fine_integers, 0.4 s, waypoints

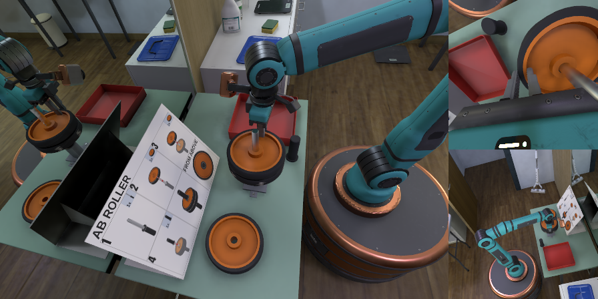R 487 176 186, 0 0 -100, 0 100 0, 17. Camera 368 645 734, 30 -53 -79, -93 -35 -12
48672,17637,18572,-46,31370,-31,1715

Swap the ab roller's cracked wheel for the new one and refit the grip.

48669,17655,20443,106,31412,46,0
